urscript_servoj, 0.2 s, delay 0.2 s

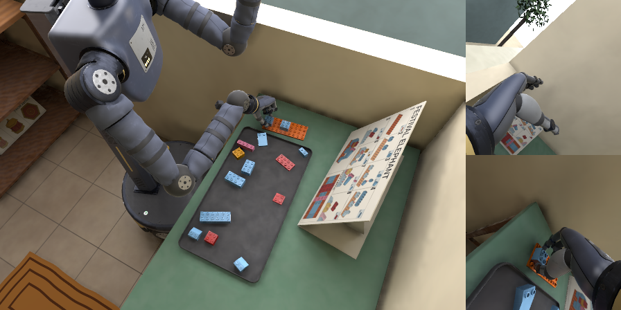R joints 36 21 -64 104 26 -60 -16, 492 30 815, 42 -12 -90, 25 97 -1, 19, tips 14 23 124, 15 70 125, 7 45 63, -10 43 55, -22 42 51. L joints 58 -11 -2 109 25 -83 83, 599 9 1360, 30 -95 -1, -95 -30 5, 96, tips 15 12 123, 21 -106 124, 4 -106 125, -13 -107 122, -28 -104 102. Torso joints 706. Camera 520 -726 1785, -12 51 -85, 99 14 -5
servoj([0.6253, 0.3698, -1.1119, 1.8162, 0.4458, -1.0434, -0.2730]) # right
rq_move(204) # right
set_thumb([0.014, 0.023, 0.124]) # right
set_index([0.015, 0.070, 0.125]) # right
set_middle([0.007, 0.045, 0.063]) # right
set_ring([-0.010, 0.043, 0.055]) # right
set_little([-0.022, 0.042, 0.051]) # right
servoj([1.0199, -0.1968, -0.0415, 1.9035, 0.4325, -1.4460, 1.4557]) # left
rq_move(0) # left
set_thumb([0.015, 0.012, 0.123]) # left
set_index([0.021, -0.106, 0.124]) # left
set_middle([0.004, -0.106, 0.125]) # left
set_ring([-0.013, -0.107, 0.122]) # left
set_little([-0.028, -0.104, 0.102]) # left
set_torso([0.706])

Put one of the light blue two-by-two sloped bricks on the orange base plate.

servoj([0.6261, 0.3689, -1.1121, 1.8166, 0.4463, -1.0437, -0.2734]) # right
rq_move(184) # right
set_thumb([0.015, 0.019, 0.124]) # right
set_index([0.015, 0.075, 0.125]) # right
set_middle([0.007, 0.044, 0.072]) # right
set_ring([-0.010, 0.041, 0.063]) # right
set_little([-0.021, 0.040, 0.056]) # right
servoj([1.0180, -0.1968, -0.0418, 1.9048, 0.4322, -1.4455, 1.4554]) # left
